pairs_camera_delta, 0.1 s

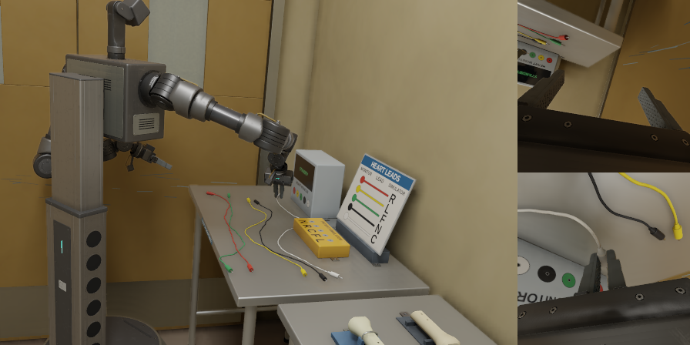R 84 91 2086, 3 78 63, -96 -14 22, 11. L -413 -35 2226, 77 44 47, -43 -19 88, 110. Base. Camera 688, 9 -96 -26

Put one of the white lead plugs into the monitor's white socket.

R: position x=+7 y=+5 z=-10 rotation rx=-0.8 ry=+9.1 rz=+2.5 grip=-11 | L: position x=+0 y=+0 z=+0 | base forward=+0 left=+0 turn_left=+0.0
